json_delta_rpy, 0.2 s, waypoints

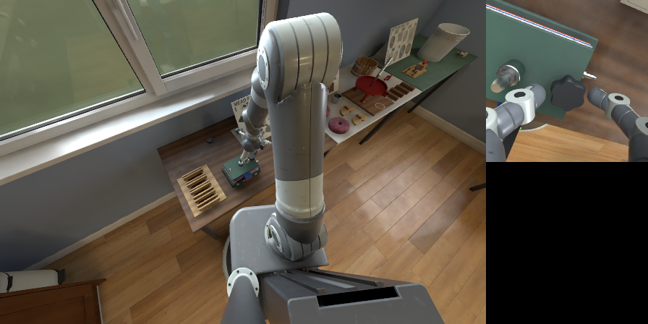R 479 58 867, 0 0 -100, 69 -72 1, 48, tips 0 -37 175, 30 124 157, 0 34 178, -30 124 157. Base. Camera 7 150 1605, 51 -5 -86, -9 -100 0

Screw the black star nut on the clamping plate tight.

{"arm": {"position": {"x": 0.6, "y": -0.1, "z": 0.5}, "rotation": {"roll": 0.1, "pitch": 0.5, "yaw": 25.8}, "thumb": {"thumb_x": 0.0, "thumb_y": 0.2, "thumb_z": 0.0}, "index": {"index_x": 0.0, "index_y": -0.4, "index_z": 0.3}, "middle": {"middle_x": 0.0, "middle_y": -0.1, "middle_z": 0.0}, "ring": {"ring_x": 0.0, "ring_y": -0.6, "ring_z": 0.6}}}
